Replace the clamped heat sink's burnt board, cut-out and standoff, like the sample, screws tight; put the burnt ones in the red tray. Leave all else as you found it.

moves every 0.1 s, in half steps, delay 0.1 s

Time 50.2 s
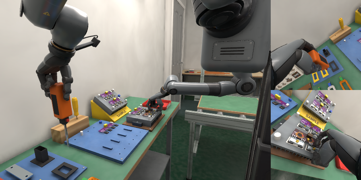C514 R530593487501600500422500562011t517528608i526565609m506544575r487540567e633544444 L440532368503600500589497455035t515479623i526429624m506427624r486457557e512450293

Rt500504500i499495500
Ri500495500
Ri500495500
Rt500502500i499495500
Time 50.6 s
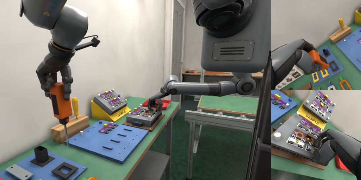C514 R530593487501600500422500562002t517532608i525558609m506544575r487540567e634544444 L440532368503600500589497455035t515479623i526429624m506427624r486457557e512450293

Rt500499499i500499499
Rt501502498i500498498m500500498r500500498
R503496501t501503498m500500497r500500497
R503484501t501504499i500496499m500500497r500500497
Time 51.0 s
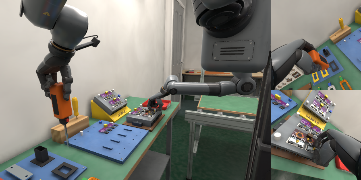C514 R530593487501600500422500562002t517532607i525557608m506544574r487540566e633544444 L440532368503600500589497455035t515479623i526429624m506427624r486457557e512450293

R498470496m500500497r500500497
R494458489m500500497r500500497
R484460470t501505498m500500497r500500497
R471474445m500500497r500500497e486506503
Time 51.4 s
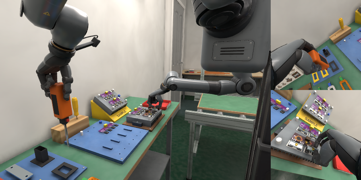C514 R529587485501600500422500562002t517532608i525556609m506544570r487540562e633544444 L440532368503600500589497455035t515479623i526429624m506427624r486457557e512450293

R460488424m500500497r500501498e479506511
R451498408498500501500e469508519
R445500400e459510522
R446502399i500496497m500500498r500501499e449510518
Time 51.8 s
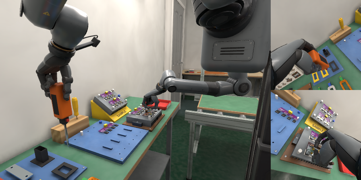C514 R519584468500600500422500562002t517532608i525557609m506544566r487541559e628545445 L440532368503600500589497455035t515479623i526429624m506427624r486457557e512450293

R450514402e443508526
R453534407e440506532
R462550425e447504528
R473558449e459500524
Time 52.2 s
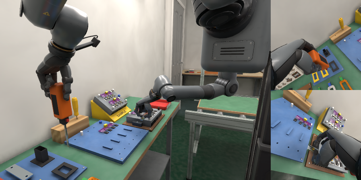C514 R508589448500600501422500563002t517532608i525557609m506544565r487542558e617547451 L440532368503600500589497455035t515479623i526429624m506427624r486457557e512450293

R485554472e475498513
R495538487
R499520494
Rt500504499
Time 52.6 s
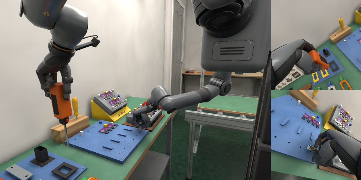C514 R505599442500600500422500563002t517532608i525557609m506544565r487542558e610547454 L440532368503600500589497455035t515479623i526429624m506427624r486457557e512450293

hold
hold
hold
R502506504
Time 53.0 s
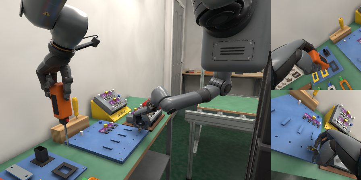C514 R504600442500600500422500562002t517532608i525556608m506544565r487542558e610547453 L440532368503600500589497455035t515479623i526429624m506427624r486457557e512450293

R502510504
R504512503499502498500
R503512501
R500508500500500500500
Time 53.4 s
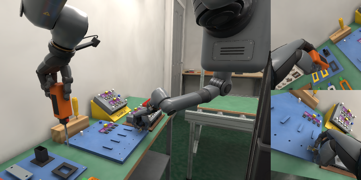C514 R505602443500600500422501563002t517532608i525556608m506544565r487542558e610547453 L440532368503600500589497455035t515479623i526429624m506427624r486457557e512450293

hold
hold
Rt501503499i500497499
R500500500t500501500i500499500
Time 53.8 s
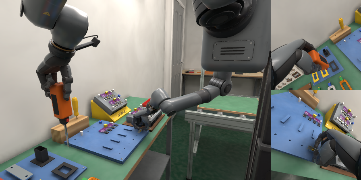C514 R505602443500600500422500563002t516532608i525556608m506544565r487542558e610547453 L440532368503600500589497455035t515479623i526429624m506427624r486457557e512450293

Rt500499500i500501500
R500498500t500498500
R503492501t500497500i500502500
R503480501t501495500i501507500m500500503r500499503
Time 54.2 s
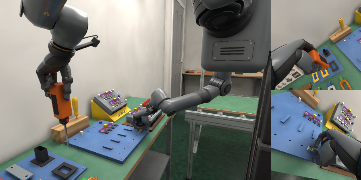C514 R505602443500600500422500563003t516531608i525557609m506544565r487542558e610547453 L440532368503600500589497455035t515479623i526429624m506427624r486457557e512450293

R502464504i501508500m500500506r500499505
R504450507m500499507r500499506
R512446523m500500506r500499505
R524452541m500500504
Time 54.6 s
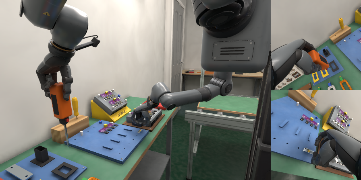C514 R506594444500600500422500563011t517527608i526565609m506543571r487541564e611547453 L440532368503600500589497455035t515479623i526429624m506427624r486457557e512450293

R536468563r500500502e540492537
R545486580 L503496501
R548496586m500500501
R545502580500498500500
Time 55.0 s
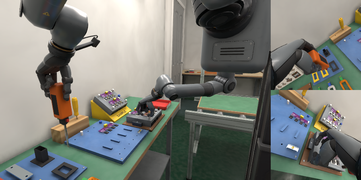C514 R514588458500600500422500563012t517527608i526565609m506544574r487540567e620545460 L440532368503600500589497455035t515479623i526429624m506427624r486457557e512450293

R538502568
R531500554
R522500536
R512500523
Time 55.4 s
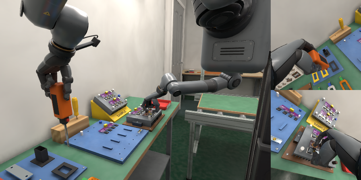C514 R521588472500600500421500562012t517526608i526565609m506544575r487540567e630541466 L440531368503600500589497455035t515479623i526429624m506427624r486457557e512450292

R507502512e506494511
hold
hold
hold
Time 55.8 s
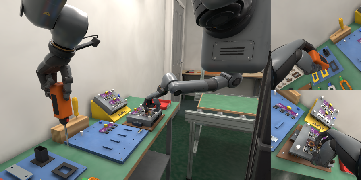C514 R522588474500600500422500562012t517526608i526565609m506544575r487540567e632540468 L440532368503600500589497455035t515479623i526429624m506427624r486457557e512450292

R499508498
R499518498
R499524498
R500522500
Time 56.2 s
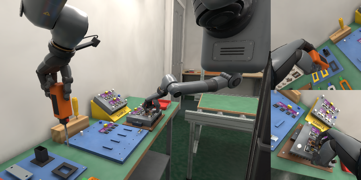C514 R522591474500600500422500562012t517526608i526565609m506544575r487540567e631540468 L440532368503600500589497455035t515479623i526429624m506427624r486457557e512450292

hold
R500504500
hold
hold
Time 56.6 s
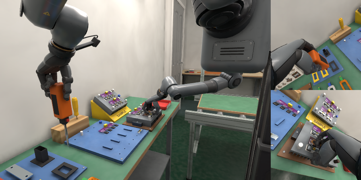C514 R522593474500600500422500562012t517526608i526565609m506544575r487540567e631540467 L440532368503600500589497455035t515479623i526429624m506427624r486457557e512450292

Rt500503499i500498500
Rt500505499i500495500
Rt500505500
Ri500495500
Ri500495500
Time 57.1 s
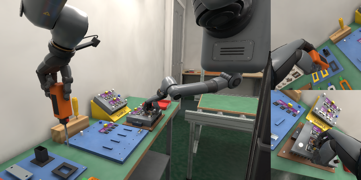C514 R522593474500600500422500562006t517531607i525561609m506544575r487540567e631541467 L440532368503600500589497455035t515479623i526429624m506427624r486457557e512450293

Rt500501500i500495500
Rt500502500i500495500
Rt500500499i500499499m500500499
Rt501503498i500498498m500500497r500500497
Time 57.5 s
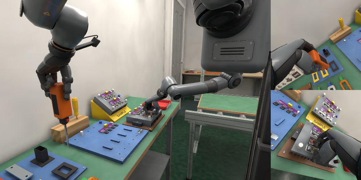C514 R522593474500600500422500562002t517532608i525557609m506544575r487540567e631540467 L440532368503600500589497455035t515479623i526429624m506427624r486457557e512450293

hold
R503498501t501505498i500496498m500500497r500500497
R503492501m500500497r500500497
R500482500m500500497r500500497
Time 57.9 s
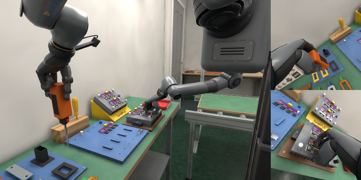C514 R522593474500600500422500562002t517532607i525557609m506544572r487540564e631540467 L440532368503600500589497455035t515479623i526429624m506427624r486457557e512450293

R497466495m500500497r500500497
R493454488
R483462468m500500497r500501498
R471478445e462516484
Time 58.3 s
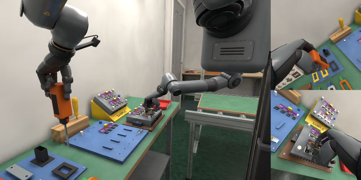C514 R521587472500600500422500562002t517532607i525557609m506544568r487540560e631541467 L440532368503600500589497455035t515479623i526429624m506427624r486457557e512450293

R461490426e447520474
R454498414e440522464
R450500406e434520456
R449498405e433516454
